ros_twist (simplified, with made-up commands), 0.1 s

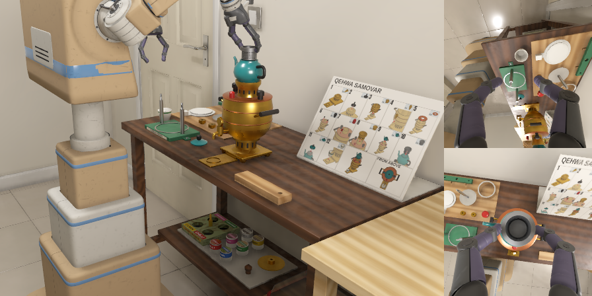R 463 -231 1149, 50 5 -87, 10 -100 0, 53, tips 0 -35 146, 0 35 146. L 428 339 1030, -2 -25 -97, 99 -12 1, 56, tips 0 37 146, 0 -36 147. Base. Camera -539 -1492 1392, 55 76 -34, 82 -58 1

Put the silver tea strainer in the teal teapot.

right_twist: {linear: {x: 0.001, y: 0.000, z: -0.022}, angular: {x: 0.00, y: 0.00, z: 0.00}}
right_gripper: {position: 0.038}
right_thumb: {thumb_x: 0.000, thumb_y: 0.000, thumb_z: 0.000}
right_index: {index_x: 0.000, index_y: 0.000, index_z: 0.000}
left_twist: {linear: {x: 0.000, y: 0.000, z: 0.000}, angular: {x: 0.00, y: 0.00, z: 0.00}}
left_gripper: {position: 0.056}
left_thumb: {thumb_x: 0.000, thumb_y: 0.000, thumb_z: 0.000}
left_index: {index_x: 0.000, index_y: 0.000, index_z: 0.000}
cmd_vel: {linear: {x: 0.000, y: 0.000}, angular: {z: 0.00}}
